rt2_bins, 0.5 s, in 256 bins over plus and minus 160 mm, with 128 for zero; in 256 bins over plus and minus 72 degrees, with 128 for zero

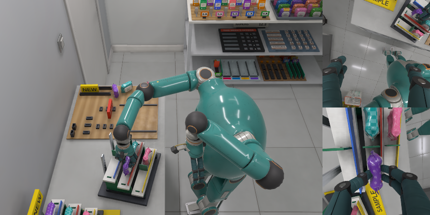R 501 40 203, -2 0 -100, -89 45 2, 15, tips 0 -16 145, 12 16 146, -12 17 147. L 279 323 522, 0 0 -100, 0 -100 0, 126, tips 0 75 145, 12 -74 147, -12 -74 147. Base. Camera 544 954 1543, -16 -67 -73, -97 25 -1

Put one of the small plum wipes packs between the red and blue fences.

0 131 131 125 128 127 126 255 128 128 128 128 128 128 128 128 128 128 128 128 128 128 128 0 128 128 128 128 128 128 128 128 128 128 128 128
